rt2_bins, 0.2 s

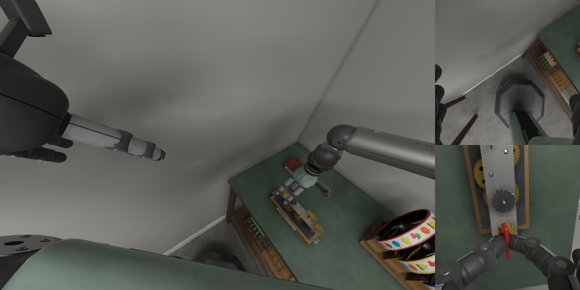R 464 -275 144, -7 9 -99, -63 77 11, 0, tips 0 -9 143, 23 79 145, 0 6 146, -23 78 145. L 243 194 594, 42 0 -91, 0 -100 0, 126, tips 0 76 145, 23 -74 147, 0 -74 147, -23 -74 147. Base. Camera 131 12 751, 66 10 -74, 15 -99 0

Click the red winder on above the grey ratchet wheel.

0 115 119 127 128 128 128 255 128 128 128 128 126 129 128 128 128 128 128 128 128 128 128 128 128 128 0 128 128 128 128 128 128 128 128 128 128 128 128 128 128 128
